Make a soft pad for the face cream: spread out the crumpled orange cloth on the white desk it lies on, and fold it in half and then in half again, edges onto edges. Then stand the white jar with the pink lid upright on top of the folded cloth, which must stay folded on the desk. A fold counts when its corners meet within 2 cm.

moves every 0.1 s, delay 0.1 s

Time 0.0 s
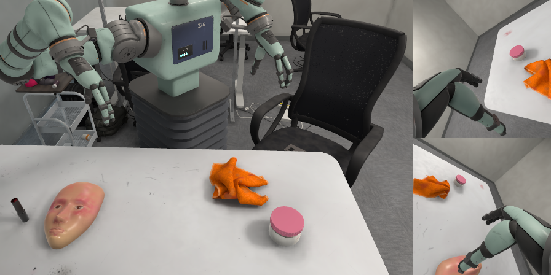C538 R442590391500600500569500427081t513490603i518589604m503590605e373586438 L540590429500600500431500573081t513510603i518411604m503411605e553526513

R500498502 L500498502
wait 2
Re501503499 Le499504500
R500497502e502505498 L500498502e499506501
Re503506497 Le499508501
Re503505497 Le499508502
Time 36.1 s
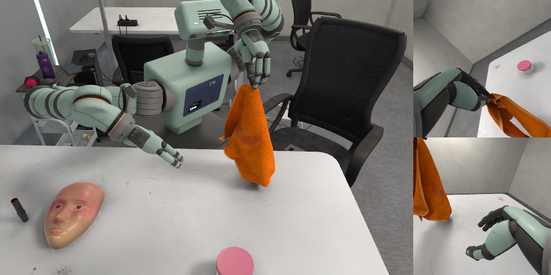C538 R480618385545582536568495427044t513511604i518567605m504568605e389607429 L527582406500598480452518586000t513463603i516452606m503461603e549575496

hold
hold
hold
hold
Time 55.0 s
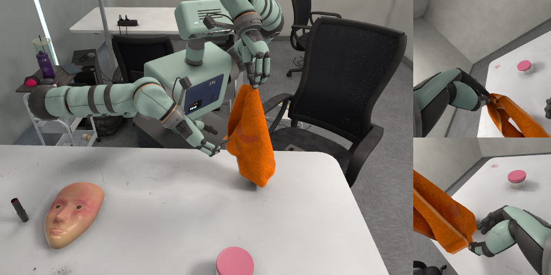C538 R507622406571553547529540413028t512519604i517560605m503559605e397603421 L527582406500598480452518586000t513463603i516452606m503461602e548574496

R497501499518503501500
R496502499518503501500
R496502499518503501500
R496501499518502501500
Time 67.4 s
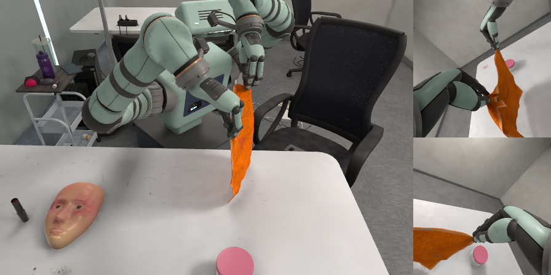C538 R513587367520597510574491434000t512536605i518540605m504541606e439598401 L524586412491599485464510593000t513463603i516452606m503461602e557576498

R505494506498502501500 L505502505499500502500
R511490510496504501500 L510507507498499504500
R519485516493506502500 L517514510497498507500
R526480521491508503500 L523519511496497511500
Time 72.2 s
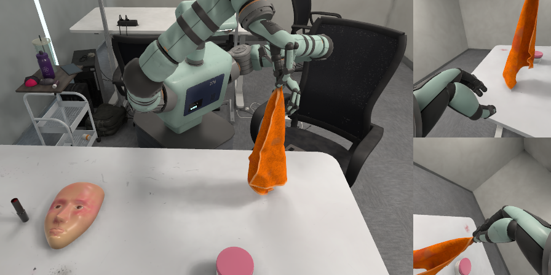C538 R536569384508597476556476421000t512536605i518540605m504541607e463581411 L551619437455579458432500573030t513482604i517439605m503440605e603606526

hold
hold
hold
hold
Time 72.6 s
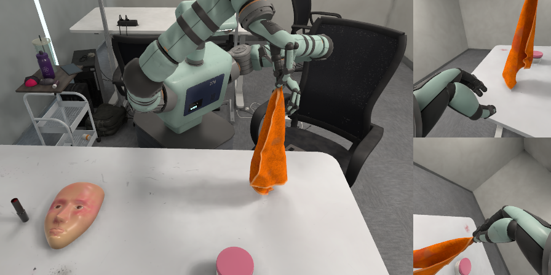C538 R536569384508597476556476421000t512536605i518540605m504541607e463581411 L551619437455579458432500573030t513482604i517439605m503440605e603606526

hold
hold
hold
hold
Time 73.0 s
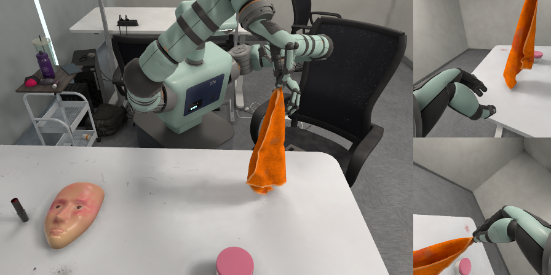C538 R536569384508597476556476421000t512536605i518540605m504541607e463581411 L551619437455579458432500573030t513482604i517439605m503440605e603606526

hold
hold
hold
hold
hold
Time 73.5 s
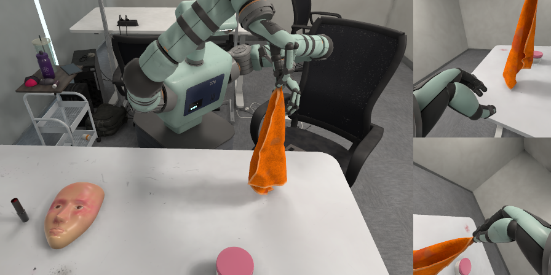C538 R536569384508597476556476421000t512536605i518540605m504541607e463581411 L551619437455579458432500573030t513482604i517439605m503440605e603606526

hold
hold
hold
hold
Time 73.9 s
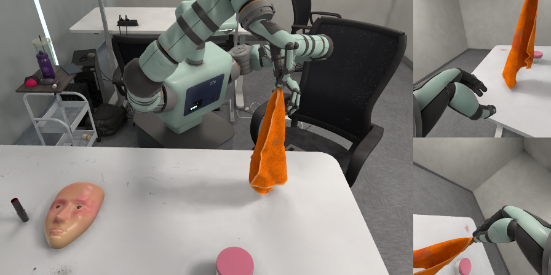C538 R536569384508597476556476421000t512536605i518540605m504541607e463581411 L551619437455579458432500573030t513482604i517439605m503440605e603606526

hold
hold
L496499495500499501500t500498500i500502500m500502500
L493499487499498502500t500494499m500501500
L489500477497497502500t500498500i500501500m500501500
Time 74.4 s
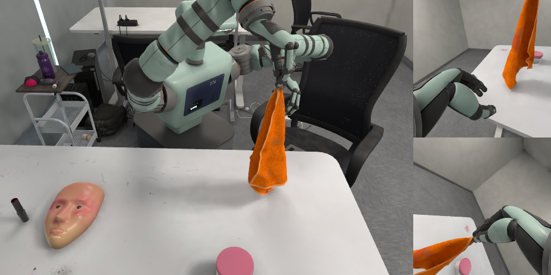C538 R536569384508597476556476421000t512536605i518540605m504541607e463581411 L551619437455579458432500573030t513482604i517439605m503440605e603606525

L485500469496496503500t500495499i500502500m500501500
L483501463495495504500t500502500i500501500
L482501461494494504500e483510465
L483501463494495504500
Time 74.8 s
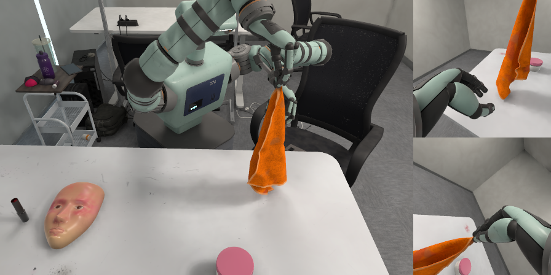C538 R536569384508597476556476421000t512536605i518540605m504541607e463581411 L546620423454574452427500569023t513477604i517442605m503441605e598607513

L484500466495495504500
L488499475496496503500
L492499484497498502500
L496499493498499501500
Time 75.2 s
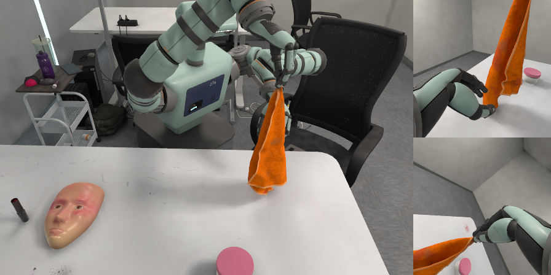C538 R536569383508597476556476421000t512536605i518540605m504541607e463581411 L539621408454569444423500563026t512480604i517442605m503442605e590609501

hold
hold
L500498502
hold
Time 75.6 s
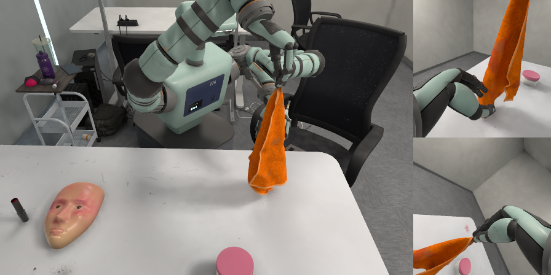C538 R536569383508597476556476421000t512536605i518540605m504541607e463581411 L538621405454568442422500563026t512480604i517442605m503442605e588610499

hold
L500498502
hold
hold
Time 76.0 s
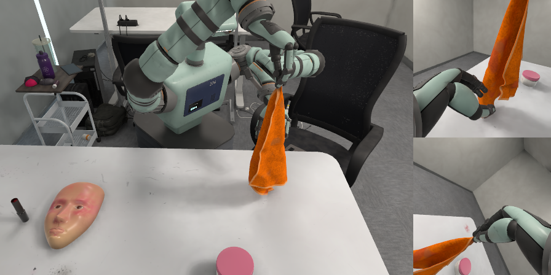C538 R536569383508597476556476421000t512536605i518540605m504541607e463581411 L538621405454567442422500563026t512480604i517442605m503442605e589610499

hold
hold
hold
hold
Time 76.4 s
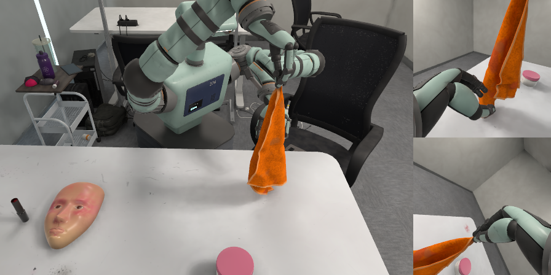C538 R536569383508597476556476421000t512536605i518540605m504541607e463581411 L538621406454567442422500563026t512480604i517442605m503442605e589610499

hold
L500500497499501502500i500499500m500499500
L500501493498502504500t501496500i500502500m500501500
L498502490498503505500t500499500i501500500m500500501
L495503488498504505500t500496500i500503500m500502500
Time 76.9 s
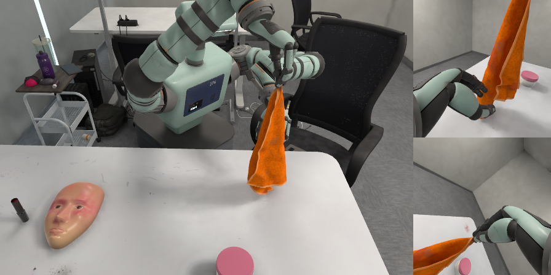C538 R536569384508597476556476421000t512536605i518540605m504541607e463581411 L538621404451565442423499564026t513480604i517442605m503441605e589612498

L493502490t500501500i500499500m500500501
L492501493m500500499
L492500495m500499500
L494499497
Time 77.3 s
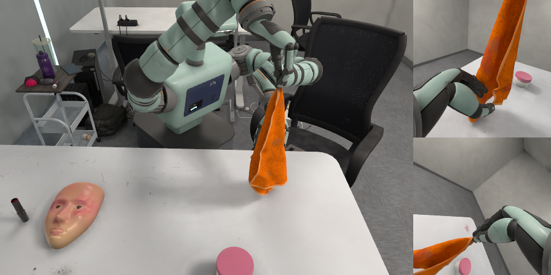C538 R536569383508597476556476421000t512536605i518540605m504541607e463581411 L535623399446562443426496567023t513478604i518442605m503442606e586615495

L497498499
hold
hold
hold
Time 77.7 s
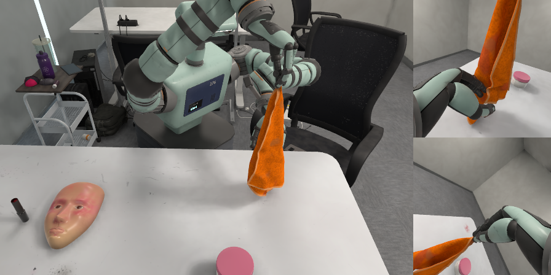C538 R536569383508597476556476421000t512536605i518540605m504541607e463581411 L534623397446562443425496567025t513479604i518442605m503442605e585615494

hold
hold
hold
hold
